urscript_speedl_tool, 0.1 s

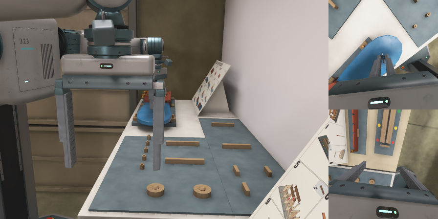R -79 184 399, 0 100 0, -100 0 3, 128. L -40 271 1148, 0 100 0, -59 0 -81, 15. Base. Camera 360, 0 24 97, 100 -2 0

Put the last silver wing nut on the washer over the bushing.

speedl(in_tool([0.000, 0.000, 0.000, 0.00, 0.00, 0.00]), a=5) # right
rq_move(0) # right
speedl(in_tool([-0.098, -0.226, -0.009, 0.00, -0.01, -0.57]), a=5) # left
rq_move(254) # left
set_base([0.000, 0.000, 0.00])
